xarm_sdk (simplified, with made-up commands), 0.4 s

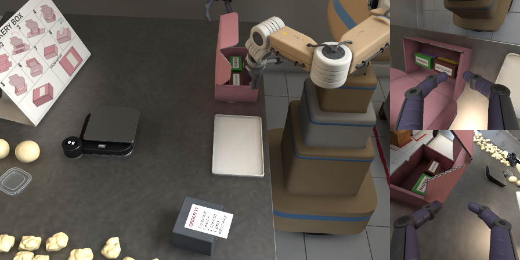R 521 -68 155, 11 84 -54, 90 14 41, 45, tips 0 -32 146, 0 30 147. L 399 214 128, 1 -48 -88, -18 86 -48, 25, tips 0 21 146, 0 -20 146. Base. Camera 538 1418 1114, 3 -69 -72, -100 -5 2
right.set_servo_cartesian([520.6, -68.3, 155.3, 142.9, -47.7, 128.3])
right.set_gripper_position(306)
right.move_thumb(0.0, -31.6, 146.0)
right.move_index(0.0, 30.3, 146.9)
left.set_servo_cartesian([399.3, 214.0, 128.2, -151.4, -4.5, -170.4])
left.set_gripper_position(167)
left.move_thumb(0.0, 21.5, 145.7)
left.move_index(0.0, -19.9, 146.4)
base.move(0.0, 0.0, 0.0)

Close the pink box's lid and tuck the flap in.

right.set_servo_cartesian([518.7, -61.8, 170.4, 136.1, -36.0, 144.5])
right.set_gripper_position(307)
right.move_thumb(0.0, -32.2, 146.4)
right.move_index(0.0, 30.5, 146.9)
left.set_servo_cartesian([451.3, 267.7, 158.8, -141.0, -14.7, -162.1])
left.set_gripper_position(283)
left.move_thumb(0.0, 29.8, 145.7)
left.move_index(0.0, -29.1, 146.5)
base.move(0.0, 0.1, 0.0)
